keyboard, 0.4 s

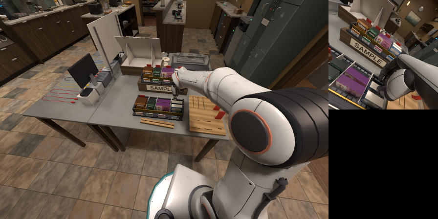R 83 567 591, -1 100 2, 14 -2 99, 18, tips 22 47 177, 34 86 178, 9 86 178, -14 57 94, -30 55 85. Base. Camera 712, 0 77 63, 100 0 0

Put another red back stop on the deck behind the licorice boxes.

> d93 s31
